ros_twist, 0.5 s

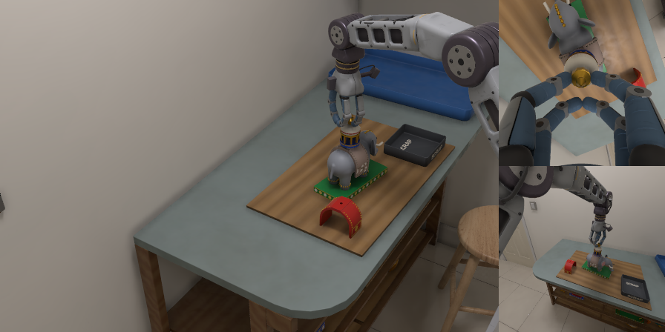R 911 -228 228, 1 0 -100, -83 56 -1, 22, tips 19 -19 147, 18 18 147, -18 7 143, -18 -7 143. Base. Camera 244 1106 1131, 49 -66 -58, -82 -57 -5

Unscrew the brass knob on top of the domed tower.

twist: {linear: {x: 0.014, y: -0.020, z: 0.000}, angular: {x: 0.01, y: 0.00, z: -1.34}}
gripper: {position: 0.032}
thumb: {thumb_x: 0.000, thumb_y: -0.011, thumb_z: 0.001}
index: {index_x: 0.000, index_y: 0.013, index_z: 0.001}
middle: {middle_x: 0.000, middle_y: 0.028, middle_z: 0.007}
ring: {ring_x: 0.000, ring_y: -0.029, ring_z: 0.007}
cmd_vel: {linear: {x: 0.000, y: 0.000}, angular: {z: 0.000}}
